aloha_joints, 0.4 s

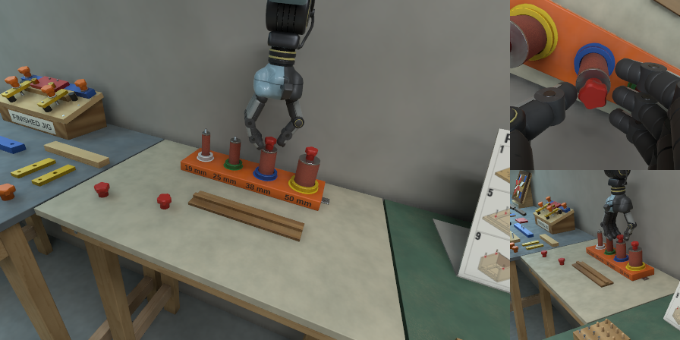R joints 57 46 36 95 -34 51 -106, 661 -381 142, 0 -1 -100, -16 99 -1, 36, tips 0 -31 176, 30 28 178, 0 29 178, -30 28 178. Torso joints 571. Camera 49 -370 384, 87 2 -49, 9 -99 12
[0.995, 0.798, 0.631, 1.657, -0.593, 0.882, -1.848, 0.24, 0.000, -0.031, 0.176, 0.030, 0.028, 0.178, 0.000, 0.029, 0.178, -0.030, 0.028, 0.178, 0.571]

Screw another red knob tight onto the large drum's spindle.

[1.096, 0.864, 0.796, 1.657, -0.748, 0.949, -2.538, 0.22, 0.000, -0.028, 0.176, 0.030, 0.027, 0.178, 0.000, 0.027, 0.178, -0.030, 0.026, 0.178, 0.571]
